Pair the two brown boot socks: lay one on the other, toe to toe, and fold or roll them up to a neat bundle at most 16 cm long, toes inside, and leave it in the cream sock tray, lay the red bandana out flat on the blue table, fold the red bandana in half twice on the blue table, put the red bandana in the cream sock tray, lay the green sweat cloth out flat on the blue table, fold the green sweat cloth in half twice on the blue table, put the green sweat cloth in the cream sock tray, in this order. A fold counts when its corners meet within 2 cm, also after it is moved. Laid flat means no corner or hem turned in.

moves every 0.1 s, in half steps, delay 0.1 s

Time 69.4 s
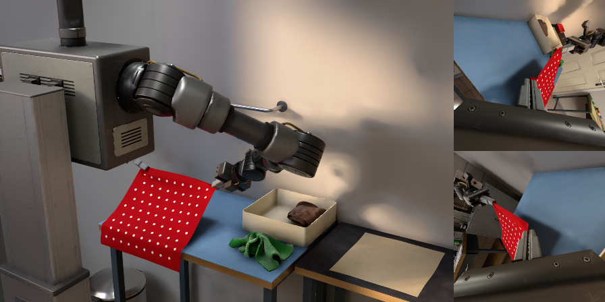C519 R489677680443555561579556523002e544615579 L429677721578551465502442419002e322606723

R548540569477512503500 L546540569489490520500
R547538565479512502500 L543540567488490518500
R545540561479510502500 L542540565490490517500
R544540559479510502500 L542538563492490516500
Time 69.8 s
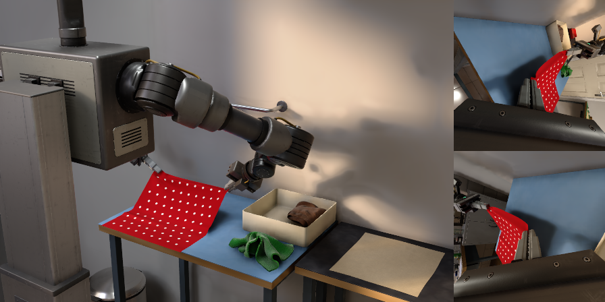C519 R499686694447563557579561506002e539616595 L438686736573558464515435425002e341609726

R542536558481508501500 L538536560492492516500
R534528544485506500500 L529528549493494514500
R527520532489506500500 L521520535496494510500
R515510515 L510510520
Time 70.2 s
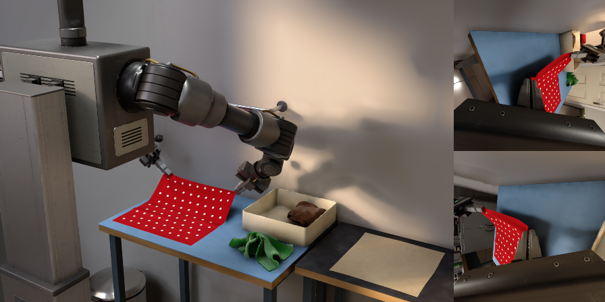C519 R507693705448569551578562495002e531614613 L446693747569563464525433430002e364611726

hold
hold
R500500500
hold
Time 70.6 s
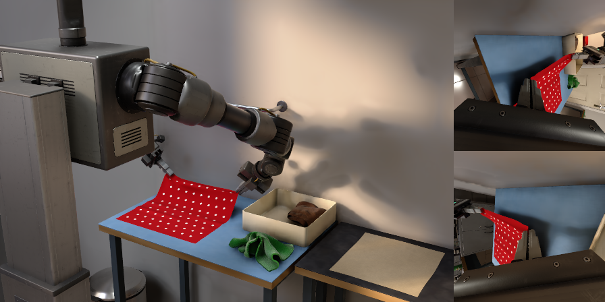C519 R508694706449570551578562493002e529614617 L447693749568564465527433431002e370611725

hold
L500500500
hold
hold
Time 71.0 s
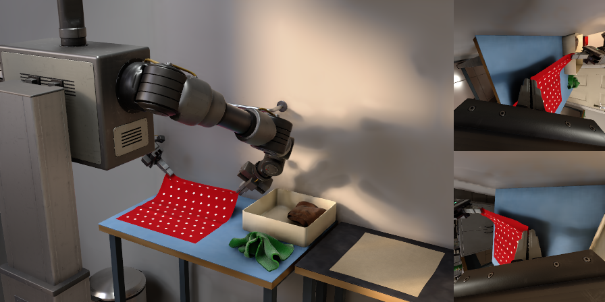C519 R508694707449570551578562493002e528614617 L447694749568564465527433431002e370611725

hold
hold
R500500500500500500540 L500500500500500500540
R499500498500500500540 L500500500500500500540
R499500498500500500537 L500500500500500500540
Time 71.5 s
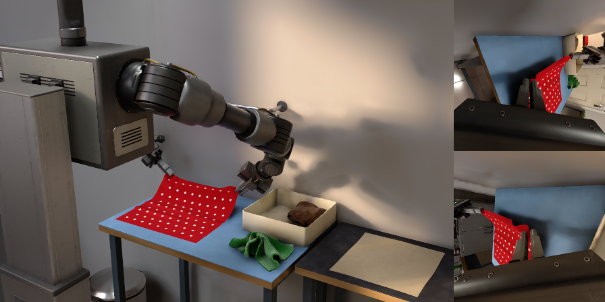C519 R508694707449570551578562493014e528614617 L447694749568564465527433431011e370611725

hold
hold
hold
R500498500 L500498500
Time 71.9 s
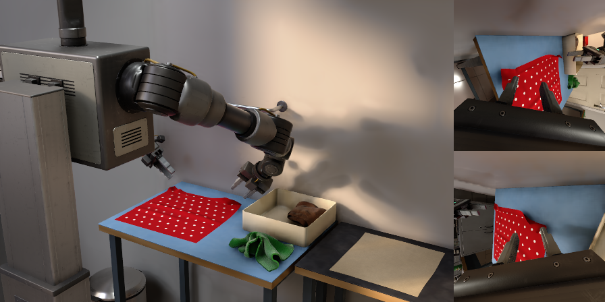C519 R508694706449570551578562493044e528614617 L447694749568564465527433431044e370611725

R506486493 L491488504
R512472486499498498500 L482474508502502499500
R511464476499490492500 L471464503509508501500
R503464471500480485500 L467462494517516504500
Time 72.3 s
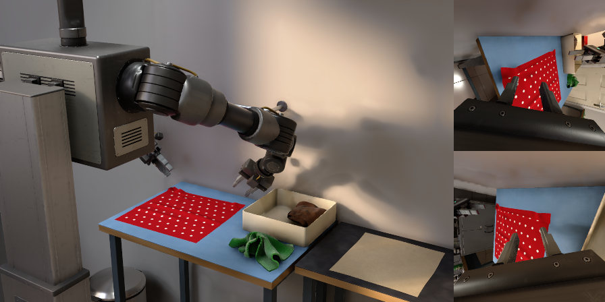C519 R510690705449570550579561494044e531613615 L444690750568564465526434430044e367609726

R494472470500472480500e525456498 L471472484524522505500
R485484474500466478500 L481484475528526505500
R480492478499464477500 L486492471530526505500
R476496480499464477500 L487494473530528505500e479464511
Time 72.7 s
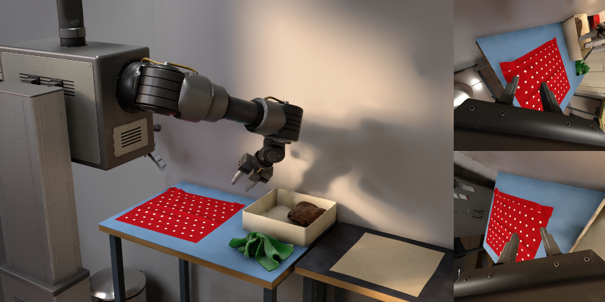C519 R508686699451577540586549512044e536605614 L439685746560573467516449415044e357602730

R475498478499464477500 L486496471529528507500
R478502479499466477500 L488500470527528508500
R478508479498466475500 L487506469527530508500
R477512477498464475500 L488510470526530511500
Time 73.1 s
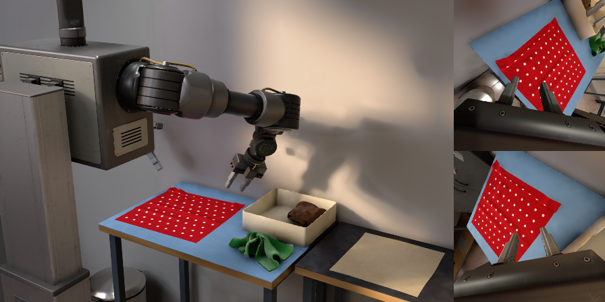C519 R504686694456586527588534534044e535599618 L436685740550582473500468405044e354595732

R478516479501464476500 L488518470525532513500
R476522480501466476500 L490522472525532513500
R478526479499466477500 L489528470523532514500
R481528480499466477500 L490530472521532515500
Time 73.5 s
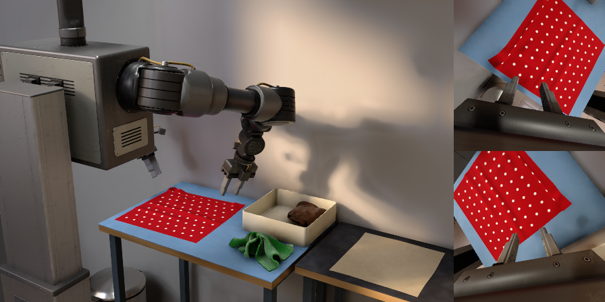C519 R499690690467593517581519555044e533596623 L434689734537590479479486403044e357592733

R479532481499468477500 L489532470520534517500
R479534481499468477500 L490534472520532517500
R481534480500468478500 L490534472520530516500e552496494
R481530482500472480500e476500525 L491532473518528516500
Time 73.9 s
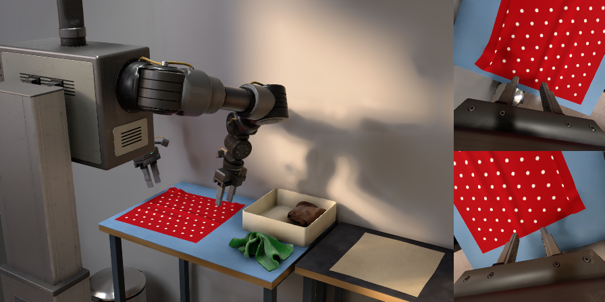C519 R494696686479597510567506574044e528596629 L432696728522597486458496409044e366591732

R485524485500478485500 L494524481514524514500
R489516489500484489500 L496516484510516509500
R495508493500490494500 L496510491506508504500
R497502499
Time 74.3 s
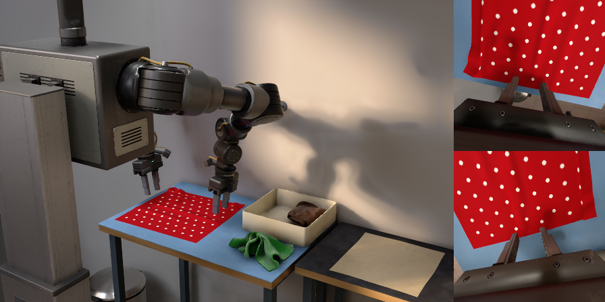C519 R492701683488599508556500583044e524596633 L431701724512599492445500417044e375591730

hold
hold
R499510498 L495510498
R497524497500498500500 L490522498500498500500
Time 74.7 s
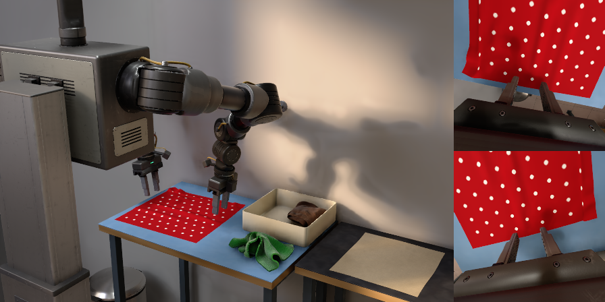C519 R492701683488599508555500583044e523596633 L430701724512599493444501417044e376591730

R495534498 L488534496
R496538500 L490538498500498500500
R500534500 L493534499
R501528497 L497528499
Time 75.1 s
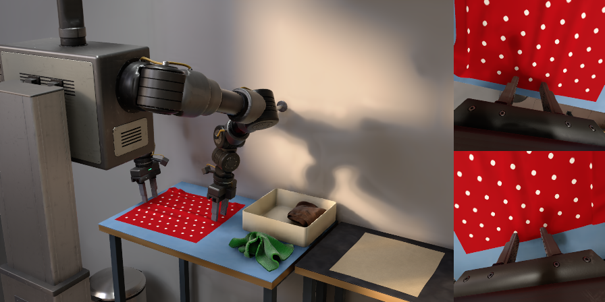C519 R491708683488599507554500584044e521601634 L428708723512599493446500416044e375596729

R500514500
R499506498
L500506500
hold
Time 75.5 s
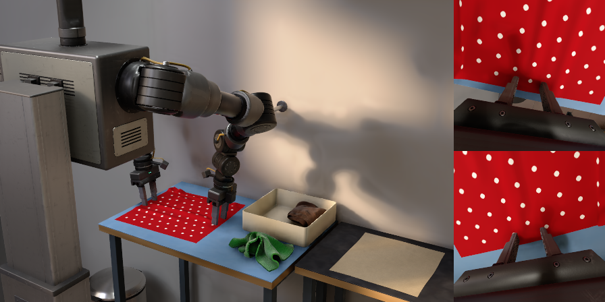C519 R491711683488599508554500584044e520603634 L428710723512599493446500416044e375598728

hold
R500504500500500500497 L500504500500500500497
hold
hold
L501504502500500500497
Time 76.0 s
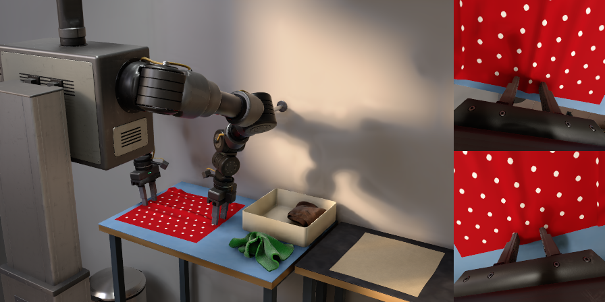C519 R491711683488599508554500584041e520603634 L428710723512599493446500416041e375598728

R500504500500500500497
L501504502500500500497
R500504500500500500497
L500504500500500500497
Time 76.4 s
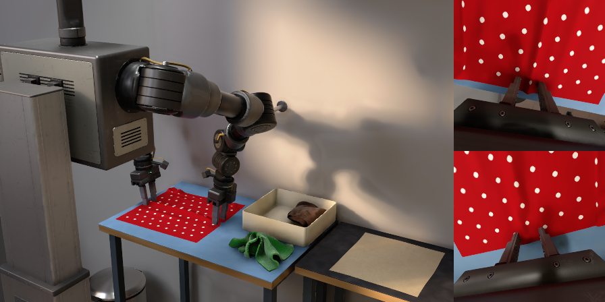C519 R491711683488599508555500584035e520603634 L428710723512599492445500416035e376598728

R500504500500500500497
L500504500500500500497
R500504500500500500497
L500504500500500500497
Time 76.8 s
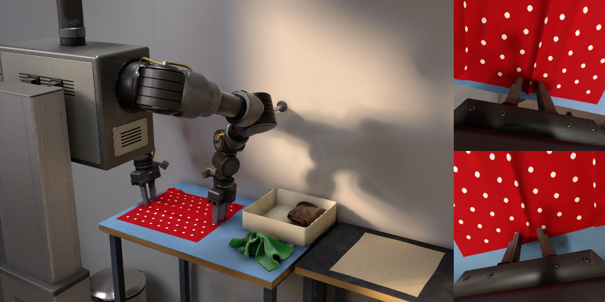C519 R491711683488599508555500584030e520603634 L428710723511599493445500416030e376598728

R500504500500498500497
L501504502500500500497
R500504500500500500497
L500504500500500500497
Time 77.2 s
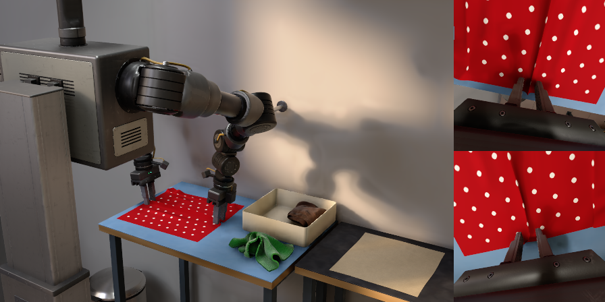C519 R491711683488599507554500584024e520603634 L428710723511599493445500416024e376598728

R500504500500500500497
L500504500499498498497
R500504500500500500497
L501504502500500500497
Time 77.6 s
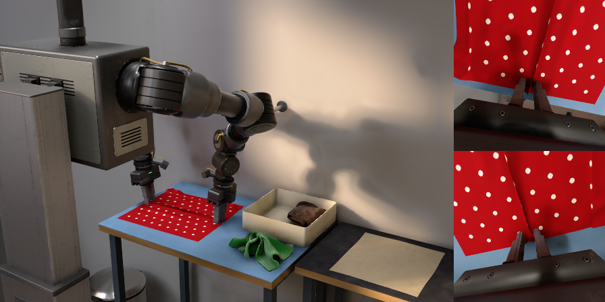C519 R491711682489599507554500584018e520603634 L428710723512599493446500416018e375599728

R500504500500500500497
L500504500500500500497
R500504500500500500497
L498504501500500500497
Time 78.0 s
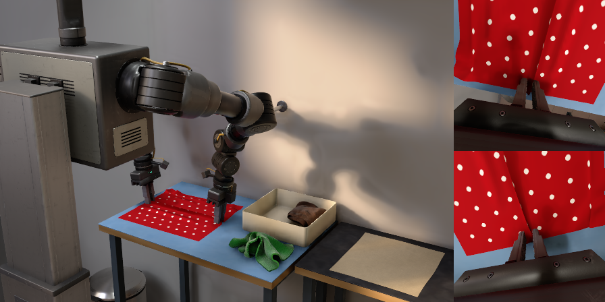C519 R491711682489599508554500584012e520603634 L428710723512599493446500416012e375599728

R500504500500500500497
L498504501500500500497
R500504500500500500497
hold
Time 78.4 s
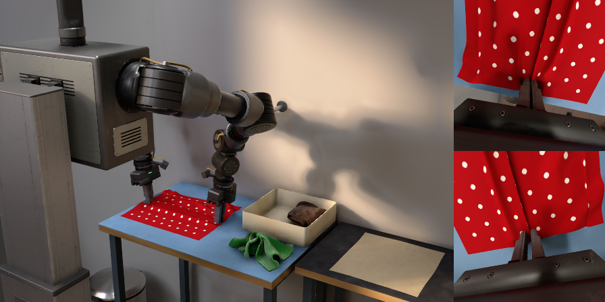C519 R491711682489599508554500584003e520603634 L428710723512599493446500416002e375599728

hold
hold
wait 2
R502484504504500500497 L501484502499500498497
R500462506509500501500 L502462504498500496500
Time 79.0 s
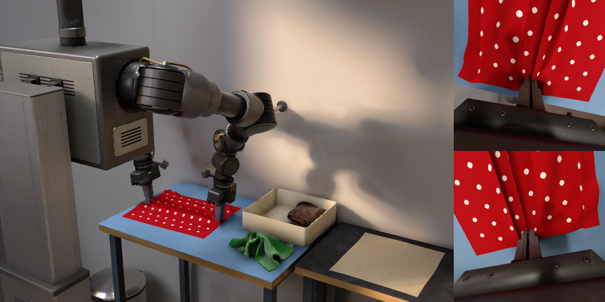C519 R491711683489599508554500584002e520603634 L428710723512599493446500416002e375599728

R501436513516500502500e542456480 L502436506497500493500
R502418514520500502504 L501418502498498490504e459444521
R505406522524498501500 L501408502500494489500e457436520
R507404532526496500500 L500406504500488489500
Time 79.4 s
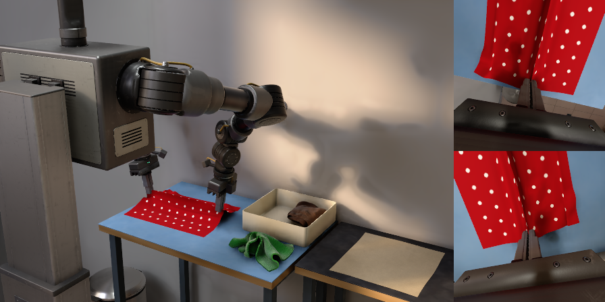C519 R491699685488598518554491584002e527595630 L429699724517598492446502416002e369591732

R513406542528492499500 L499406509501480487500
R517408556530488498500 L498408510503474486500
R520418563531486496500 L495416509505470485500
R520428568533484497500 L495428509505468487500e451466503
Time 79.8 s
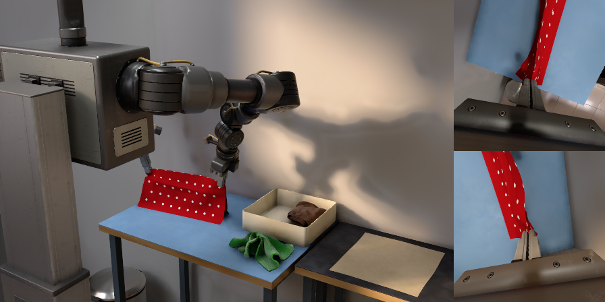C519 R494679693487592536550474583002e535585624 L428679725527596496458508409002e357579735

R520452568532484498500 L498452510508468488500e468480501
R518474568530484498500 L500476506511468489500e483492501
R517498567528486499500 L502498506511468489500
R516510558526486500500 L502510504512472488500
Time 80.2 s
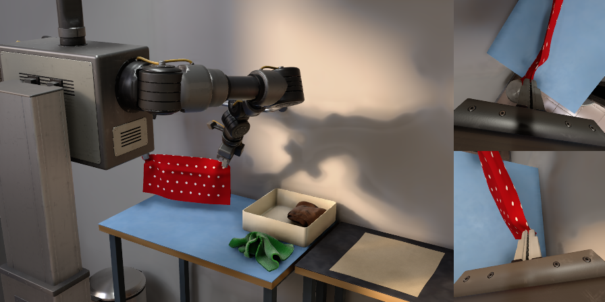C519 R497668708484583554539455580002e537583622 L427668727535593509482516403002e350575735

R510522535522488500500e496536495 L498522490513476490500
R505524507517492499500e503532486 L494526470515482489500
R498526470511496500500e514528470 L494524450514490488500
R495530441e523524456 L492526434514496488500
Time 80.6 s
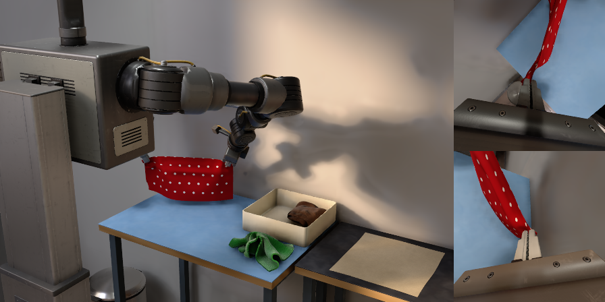C519 R500671716479574564532443576002e537589620 L427671725539589524500526403002e350580735

R491534428503500501500e525522451 L491532428517498489500
R491542428503500501500e520528450 L493542427522496491500
R492552430503500501500e516536450 L492554430527492493500
R493560431504502498500 L493560431531488496500
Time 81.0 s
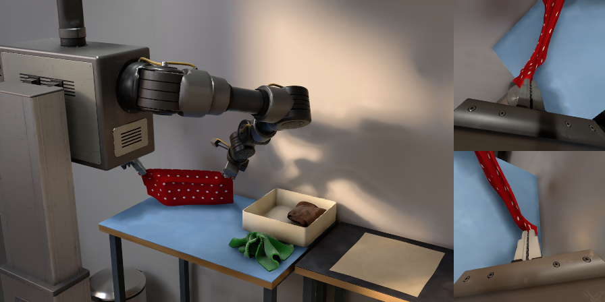C519 R498678703479572566532441574002e541595611 L426678711545582536506537407002e353593733

R493564431504502498500 L491562432532488499500e560622447
R492566430504502500500 L493562431529488501500e560618436
R494560433504500500500 L492558434522488501500e546604433
R494558433 L491556437514488503500e529590434
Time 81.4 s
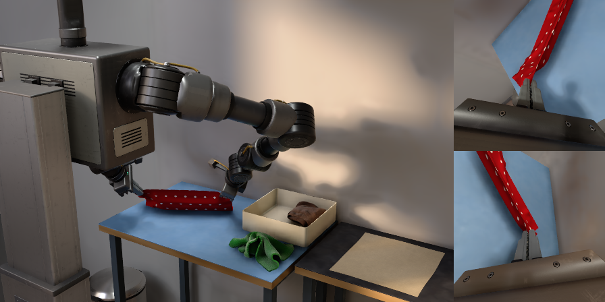C519 R497691688480570568533439572002e543604600 L424691696543571555513556418002e365617722

R493554436502500499500 L489554437504490505500
R493550438 L490550439499492507500
R494540450 L492540451496494506500
R498528464 L495530463495496504500
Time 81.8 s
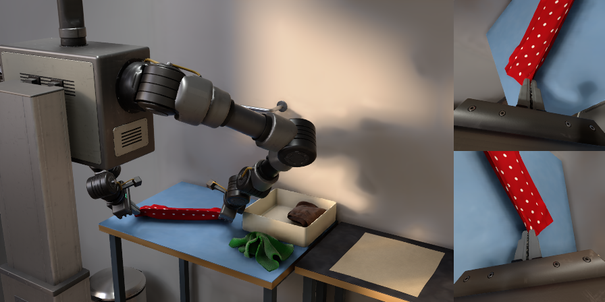C519 R496703675480569569533438571002e542613591 L422703683536570562517560422002e369634709

R499516481 L498516479
R500506494
hold
L498500501
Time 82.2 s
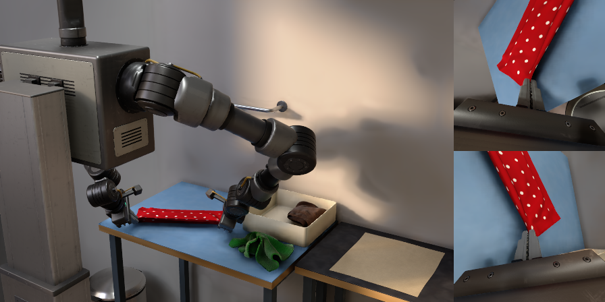C519 R495707670480569570533438571002e542615587 L422707678533572561518559421002e370638705

hold
hold
hold
hold
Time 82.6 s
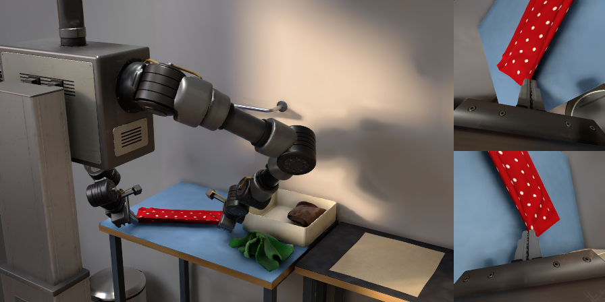C519 R495707670480569569533438571002e542615587 L421707678533572561518559421002e369638705

hold
hold
R500500500500500500540 L500500500500500500540
R500500500500500500540 L500500500500500500540
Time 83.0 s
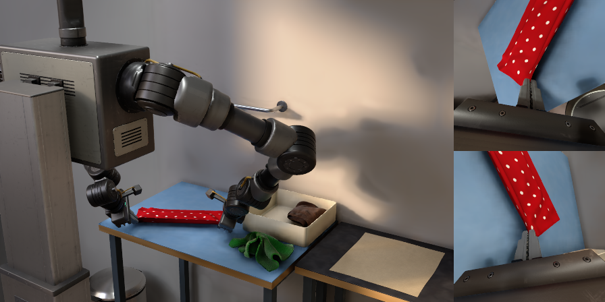C519 R495707670480569569533438571002e542615587 L421707678533572561518559421002e369638705

R500500500500500500540 L500500500500500500538
R500500500500500500537
hold
hold
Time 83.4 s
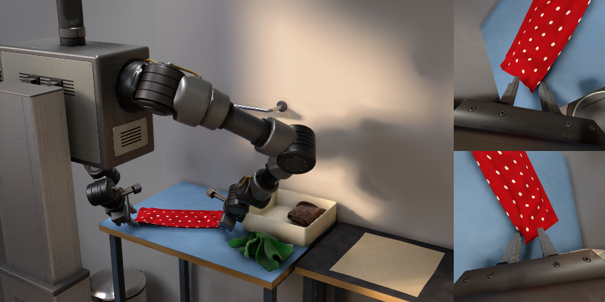C519 R496705671480568570533437570041e542615588 L421705679533571562518560422041e369637706

R494510490
hold
R496502484 L500500485
R498488475496500502500 L495486478
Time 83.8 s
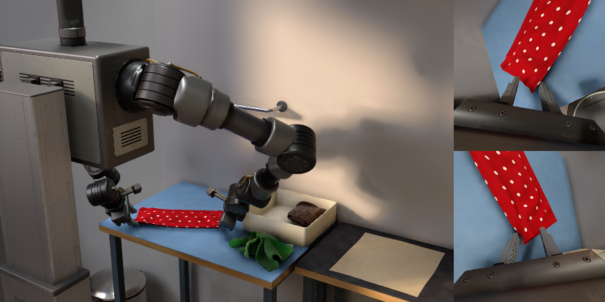C519 R496705671481568571533437570043e542615588 L421705679533571563518561422042e369638706

R496470469492506506500e517474484 L499468477499508503500
R486454478488516512500e517466495 L512454488502520506500
R474456489482524514500e512468512 L526458504504530509500
R466468501477528518500 L537470521505534511500
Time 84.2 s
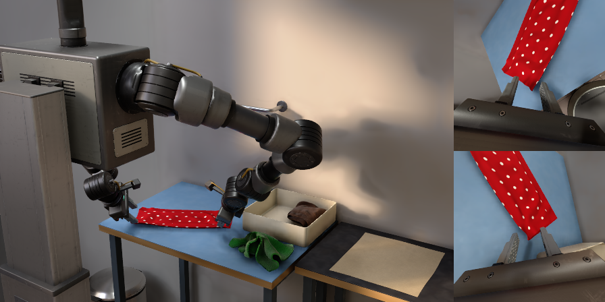C519 R494699665482572567542444571044e545611585 L423699675537572559508561421044e366638706

R461478510475528519500 L545478529507538512500
R462480512475530519500 L547480528507538512500
R460482508475530519500 L548482526505538513500
R460482508477532518500 L545484525504540514500
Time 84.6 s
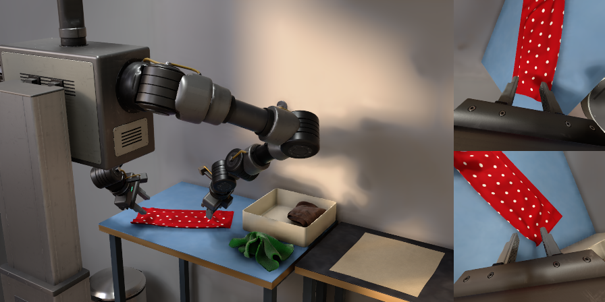C519 R486694667485580558563463568044e544607593 L432694681545573552482564425044e369631712

R461486510479532517500 L543488525500540515500
R465492510481530517500 L541492524498540516500
R469498509484528513500e476494556 L536498524496538517500
R471502508487528510500 L535500522495538519500
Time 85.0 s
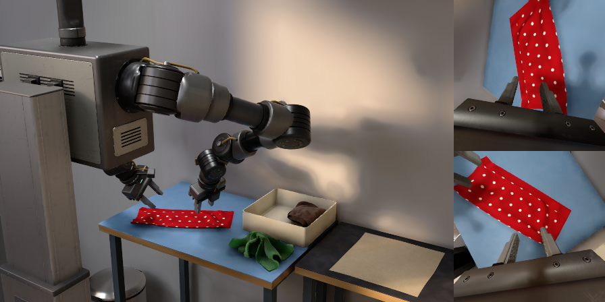C519 R478691669486586549580481557044e541605604 L441692686550578538454561435044e375618720

R472508505488528507500 L530506520492536523500
R472510505490526506500 L527508517490536524500
R474512506491524504500 L524512516488536522500e519454509
R477512507491524504500 L524512516488536522500
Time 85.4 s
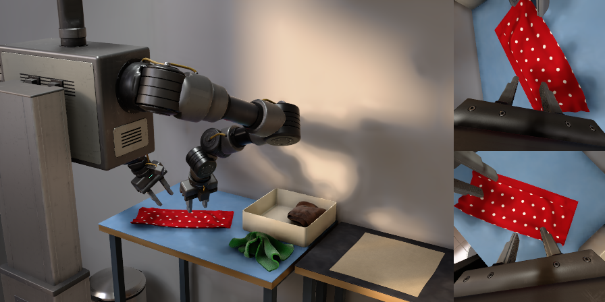C519 R472693670491589544590489541044e535606614 L447693690545587520430548448044e382603725

R479512507491524504500 L523512514489534524500
R480514504493524503500 L522512512489534524500
R478514505493524503500 L523512514489534524500
R478514505493524503500 L523514514489534524500
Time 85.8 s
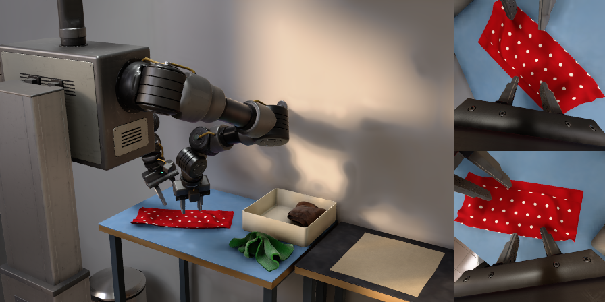C519 R468696672496592540597494525044e528609621 L452696694532595503412531465044e388596725

R476512506492524506500e466508532 L524514516490534524500
R476512506492524506500 L524514516490534524500
R479512507493522503500 L524512516490534524500
R480514504493522503500 L522512512490532522500
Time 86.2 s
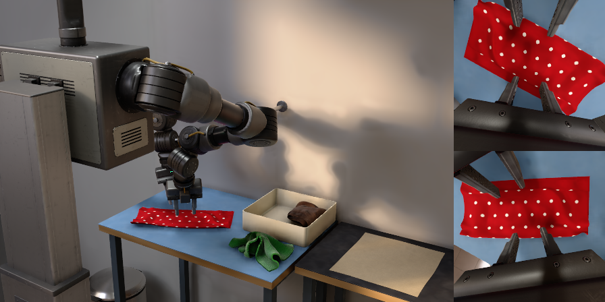C519 R463698673499594535600498508044e521612628 L457699697514598490402513487044e399593720

R483510505494518502500 L519508509490526517500
R486508504496514502500 L514506507495518513500
R492504501498508501500 L509504505497512508500
R496502500498504501500
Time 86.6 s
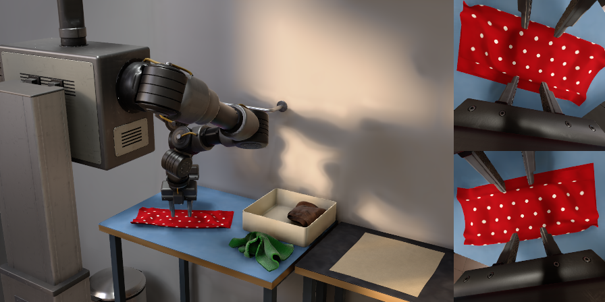C519 R460700674501595531600500496044e515614631 L461701699500599483400501504044e411593712

hold
hold
hold
R501512502 L501512502
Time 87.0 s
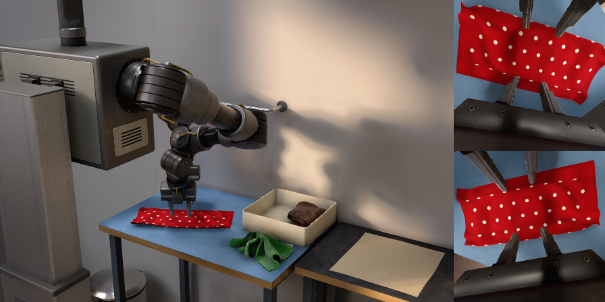C519 R460701674501595531600500495044e514615632 L461701699499598482400500505044e413593711

R501524502500502500500 L503524501
R501534502 L504534500500502500500
R500534504500502500500 L504534500e509534481
R500532504 L504532500502504499500e505534481
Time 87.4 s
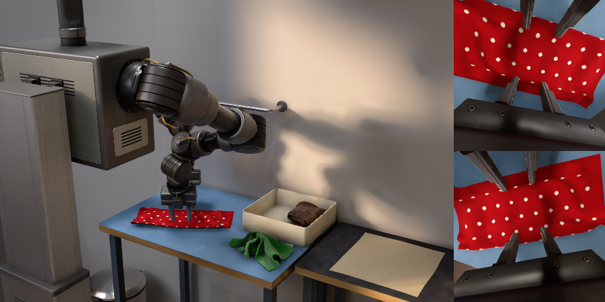C519 R460706674502595530600500494044e514617630 L462706700499598482400500506044e414597709

R499528503500502500500 L503528501e510526483
R500516500 L501516502e509514490
L500506500
R500504500
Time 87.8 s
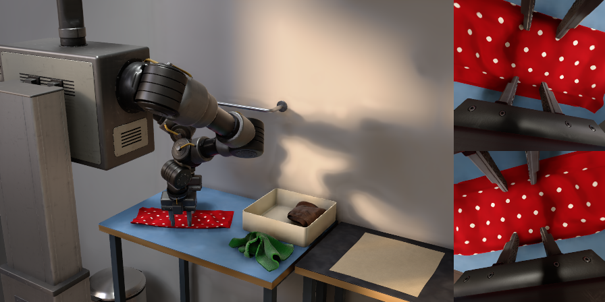C519 R460710675502595531600500493044e512620629 L462710700499599483400500507044e415602705

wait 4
R500506500
hold
hold
R500506500500500500497 L500504500498500501497
hold
hold
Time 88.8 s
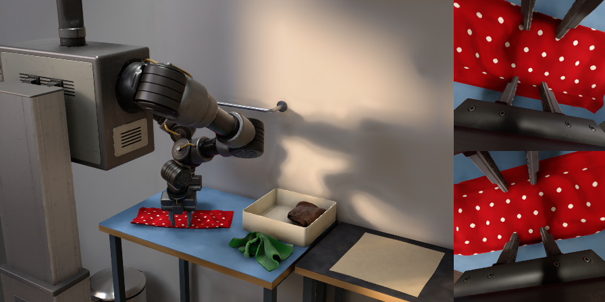C519 R460710675502595531600500493042e512620629 L462710700499598483400500507044e415602705

R500504500500500500497
L500504500500500500497
R500504500500500500497
L500504500500500500497
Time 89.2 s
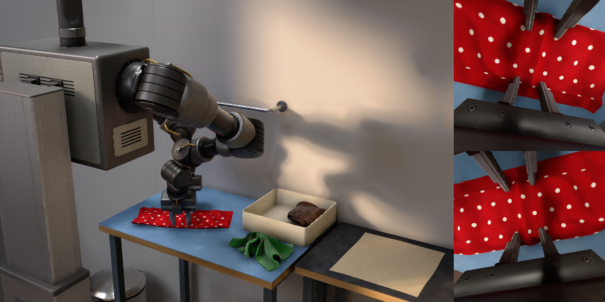C519 R459710675502595531600500493036e512620629 L462710700499599483400500507038e415602705

R500504500498500501497
L500502500500500500497
R501504502500500500497
L500504500500500500497
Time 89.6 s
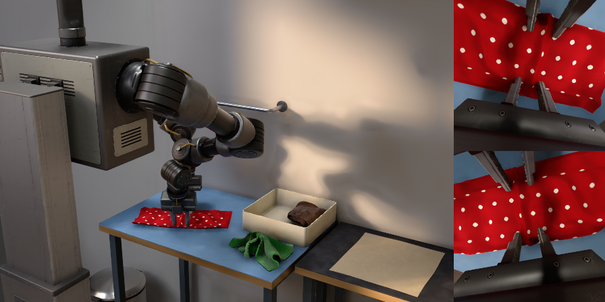C519 R459710675502595531600500493030e512620629 L462710700499599483400500507032e415602705

R500504500500500500497
L500502500500500500497
R502504499500500500497
L500504500500500500497
